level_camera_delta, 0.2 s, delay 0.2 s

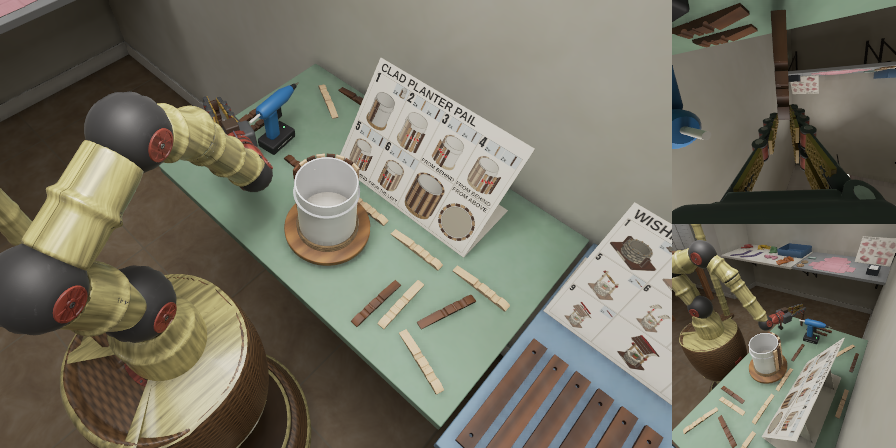R -305 846 919, -45 11 89, -89 -1 -45, 18. Base. Camera 1001, 0 83 55, 100 0 0

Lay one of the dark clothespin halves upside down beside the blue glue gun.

R505515489499500500499 B500500500
